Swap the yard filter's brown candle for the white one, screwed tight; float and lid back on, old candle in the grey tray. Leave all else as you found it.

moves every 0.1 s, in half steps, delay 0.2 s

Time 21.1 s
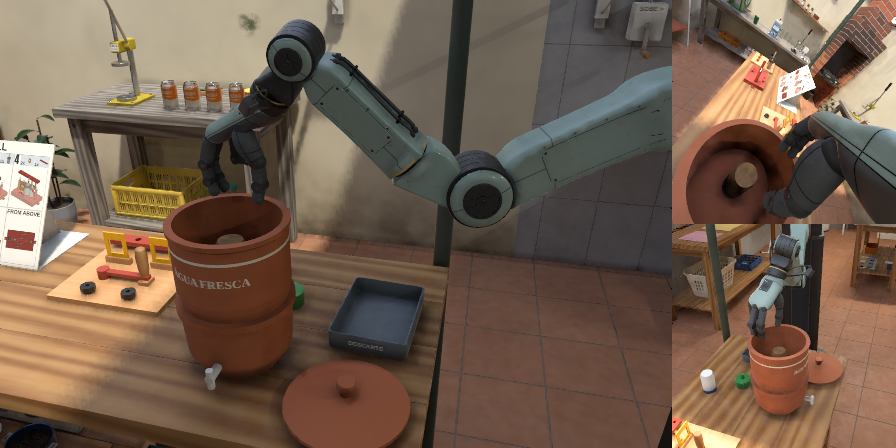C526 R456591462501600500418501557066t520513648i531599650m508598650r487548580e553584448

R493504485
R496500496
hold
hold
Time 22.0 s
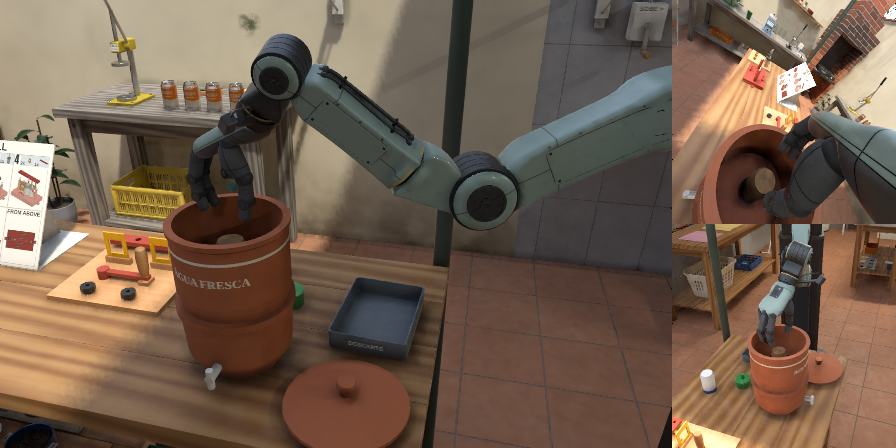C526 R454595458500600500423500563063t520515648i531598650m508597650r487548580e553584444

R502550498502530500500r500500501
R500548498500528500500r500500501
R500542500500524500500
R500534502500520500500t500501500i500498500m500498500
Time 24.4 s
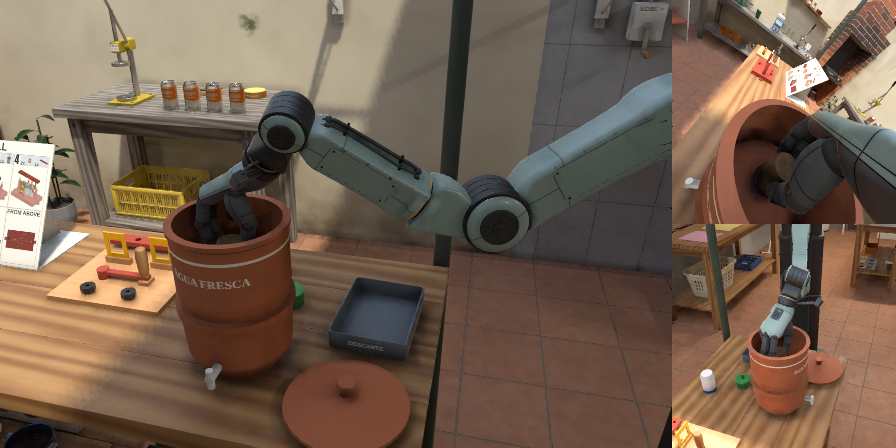C526 R454613458500600501410500544042t521525648i531587650m508586650r487551568e560595448

R500500502498422500500t501526494i498486497m500487496
R500500502498424500500t501509499i499496500m500496499
R500500502498424500500t501500500i500501500m500499500
R500502502498424500500m500499500
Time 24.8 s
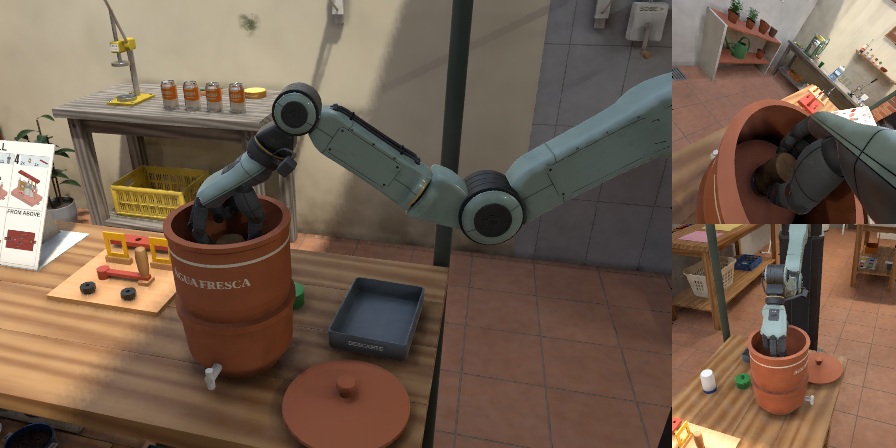C526 R454613457500600501401500487044t519524649i531587650m508587650r487552568e559594457

R502502502498426500500i500499500m500499500
R502500502498432500500t499508499i499496499m500497499r500496511
R500500502498440498500t500517498i499491499m500493498r500497509
R500500502498450498500t501526494i499487497m500488496r500499503
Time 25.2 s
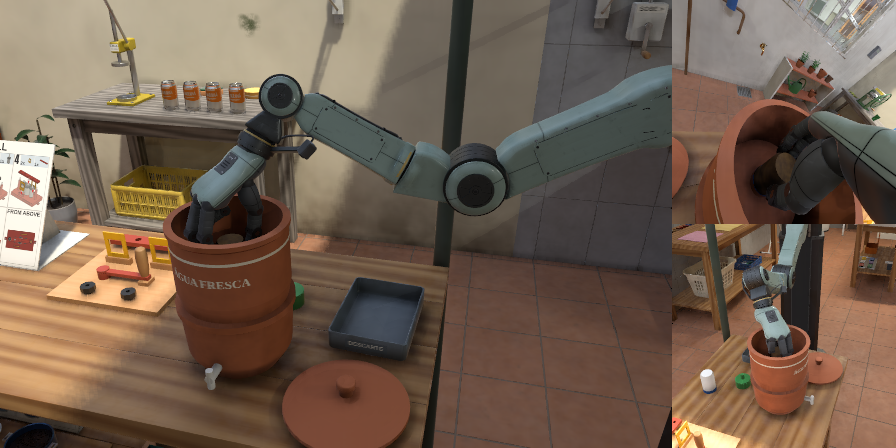C526 R454613458499600501424500435046t520522649i531588650m508587650r487550571e554583465

R500500502500460500500r500501497
R502500500500472500500t500510498i499495499m500495499r500500498
R502500500500482498500t500499500i499501500m500501500r500499501
Rt500498500r500499502
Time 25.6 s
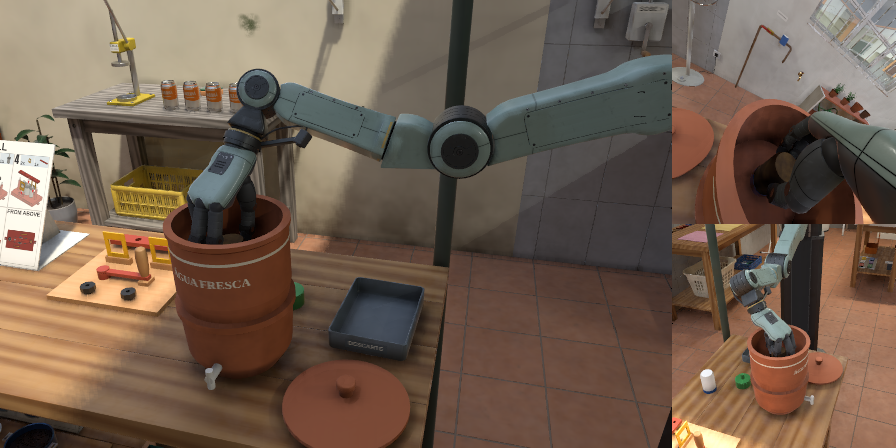C526 R454613458499600501448500415044t520524649i531587650m508587650r487550573e549569468

R500500502500504500500i500501500m500501500
R500500502500522500500t500499500i500501500m500501500
R500500500500536500500t500497500i500502500m500503500
R500500498500546500500t500496500i500504500m500504500
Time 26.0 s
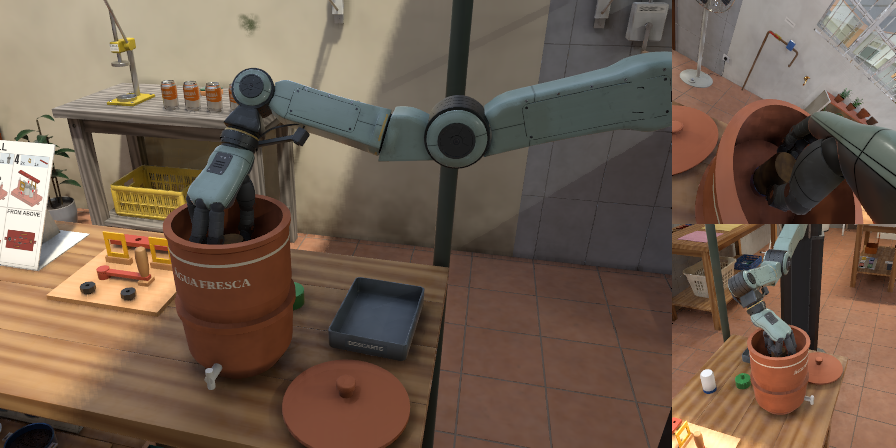C526 R454613458500600501444500417048t521522649i531589650m508589650r487549575e549570468

R500502500500554500500t500498500
R502502500500558500500m500502500r500500501
R502500498500562500500t499500500r500500503
R500500498500568500500r500500503
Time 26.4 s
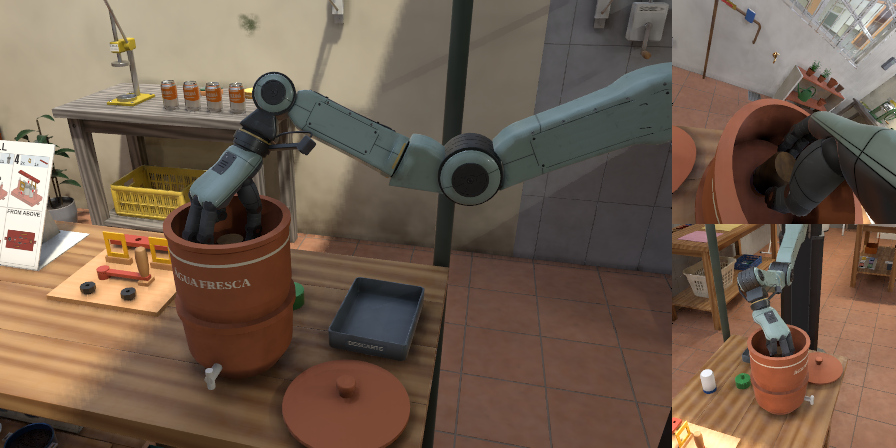C526 R454613458500600500416500445055t520519649i531593650m508593650r487549576e556586464

R498500498500572500500r500500503
R500500500502576500500
R500500498502578500500
R500500498502578500500
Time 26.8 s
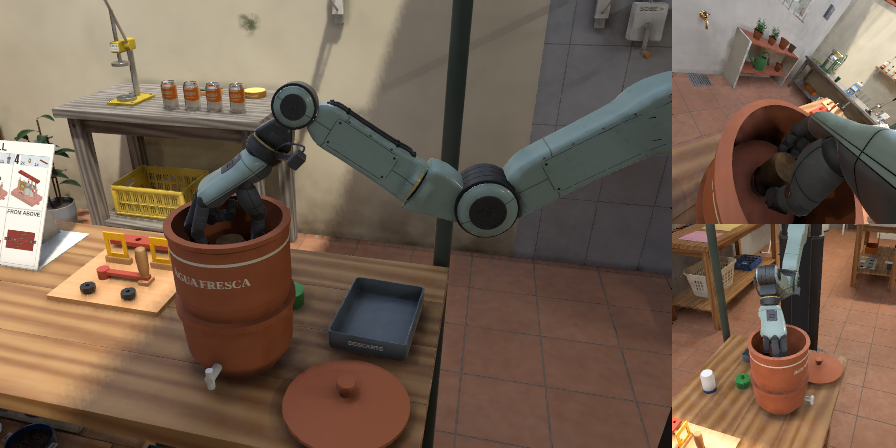C526 R454613458500600499400500498055t520518649i531593650m508593650r487548579e560595456

R500502498502576498500t500501500
R498502498502576498500
R498500498502576498500
R500498498502576498500
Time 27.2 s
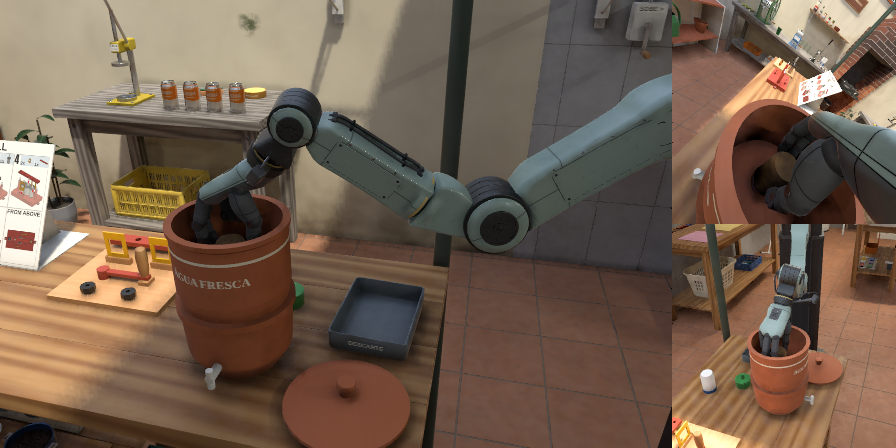C526 R454613458500600499416500555055t520519649i531593650m508593650r487548580e559594446

R500500500502574498500
R500500500504566498500
R500498498502558498500t500501500i500499500m500499500
R500498498500548498500t500504500i500495500m500495500
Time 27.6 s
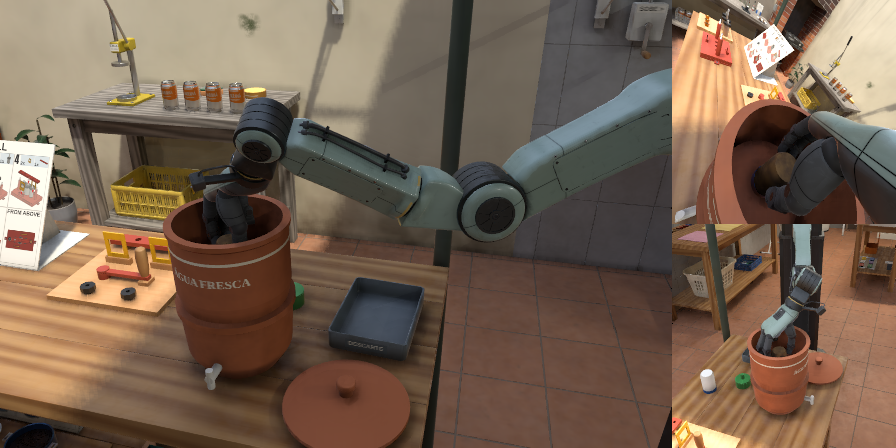C526 R454613458499600500458500591055t520519649i531593650m508593650r487548580e553582439

R500498500500540498500t500505500
R500500500502528500500t500505500i500494500m500495500
R500498500502516500500i500498499m500498499
Rt502518496i499492498m500492497r500500498
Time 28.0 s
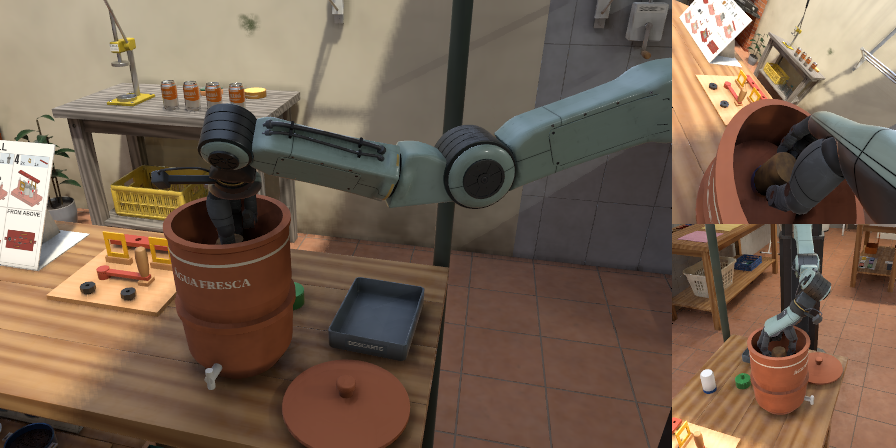C526 R454613458500600500488500599047t519522649i531588650m508589650r487548580e547568437

Rt503532492i498485497m499485495r500500496
R500498500500500500500t504537489i498483496m499483495
Ri498481496m500482495r500500496
Rt503533491i498483496m500484495r500500497
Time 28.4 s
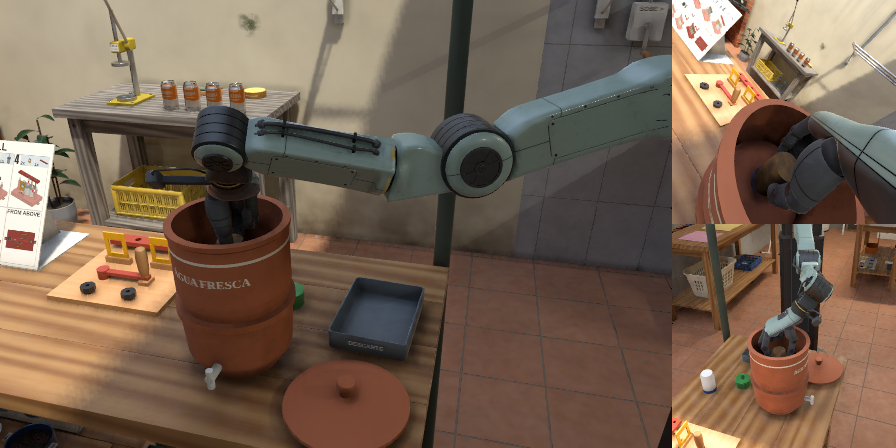C526 R454613458500600500491499600043t519525648i531587650m507587649r487549576e546566437

R500498500500494500500t503529493i498485497m500486496r500500497
R500500500500486500500t502525494i498488498m500488497r500501497
R500500500500474500500t502520496i499490499m500491498r500501497
R500500500498462500500t502516497i499492499m500493498r500501497
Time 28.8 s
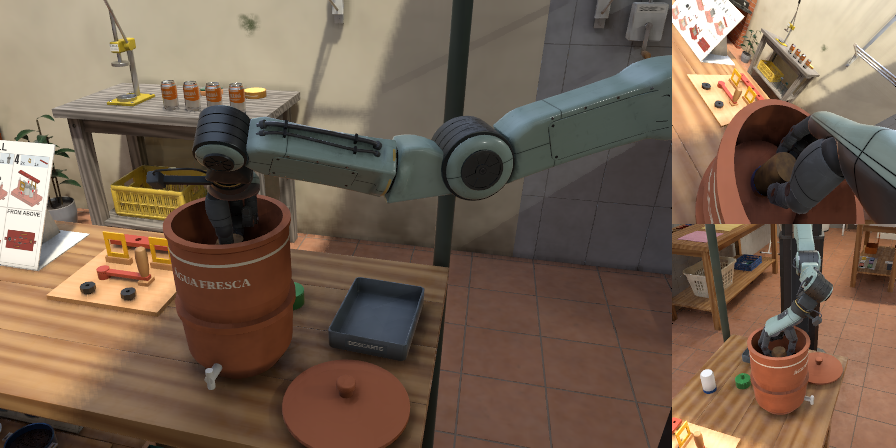C526 R454613458500600501486499599043t519524649i531587650m508587650r487549572e547569437

R500500500498452500500t501513498i499493499r500501497
R500500500500444500500t501511498i499494499m500495499
R500500500500438500500r500501498
R500500500500434500500r500501499
